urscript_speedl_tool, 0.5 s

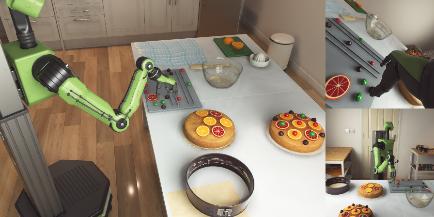R 23 832 1212, 4 100 -3, 96 -3 28, 55, tips 15 -1 125, 15 95 126, 6 43 74, -10 41 66. Base. Camera 907, 0 61 80, 100 0 0

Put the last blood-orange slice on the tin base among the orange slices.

speedl(in_tool([0.134, -0.092, 0.027, 0.03, 0.09, -0.48]), a=5)
rq_move(111)
set_thumb([0.000, 0.000, 0.000])
set_index([0.000, 0.000, 0.000])
set_middle([0.000, 0.000, 0.000])
set_ring([0.000, 0.000, 0.000])
set_base([0.000, 0.000, 0.000])
